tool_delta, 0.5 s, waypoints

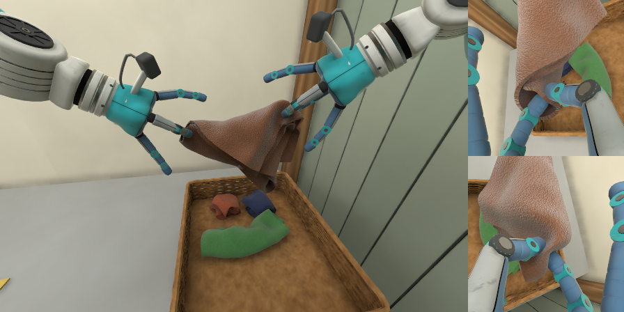R 104 79 317, -61 66 44, 61 5 79, 3, tips 0 -10 121, 76 0 122, 0 6 118, -75 0 122. L -95 118 313, 70 57 42, 58 -11 -81, 0, tips 0 7 120, 75 0 122, 0 -6 119, -85 0 118. Base. Head 9 29. Camera 512, 0 48 88, 100 0 0

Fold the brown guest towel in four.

R481503505510509491497t500519486i500500500m500478483r500500500 L532514472501471512500t500483487i501500500m500523481r498500499 B499500500 E500501
